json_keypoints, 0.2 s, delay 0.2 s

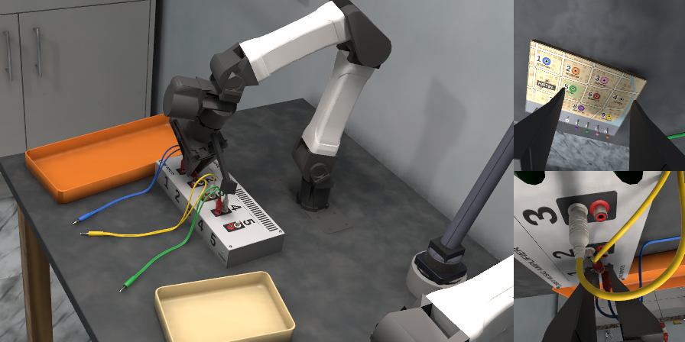R 283 -411 865, 5 -53 -85, 99 10 0, 20. L 398 293 911, 1 -4 -100, -8 100 -4, 75. Camera 886 604 1680, -49 -66 -56, -84 52 13
{"right": {"points": [276.4, -348.1, 966.4, 263.1, -413.2, 864.5, 302.9, -409.1, 864.6]}, "left": {"points": [396.0, 298.2, 1031.2, 393.8, 340.3, 909.2, 401.2, 245.7, 913.4]}}

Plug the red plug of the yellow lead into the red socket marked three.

{"right": {"points": [277.2, -350.1, 962.1, 264.7, -414.9, 859.9, 304.5, -410.7, 860.2]}}
